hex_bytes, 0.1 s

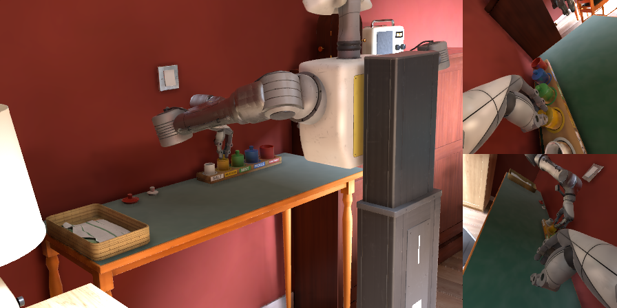R 293 449 2058, 0 100 0, -98 0 -21, 28, tips 15 28 134, 25 73 135, 7 73 135, -11 43 71. L -55 508 2037, -7 100 5, -59 0 -81, 6, tips 16 -38 134, 26 -58 135, 7 -62 136, -11 -46 60. Base. Camera 596, -1 24 97, 100 4 0

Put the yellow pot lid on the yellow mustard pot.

800800800800800800BA08008008008008008008008008008008008008037FD812800800800FFF800800800800800800800800800800800800800800800
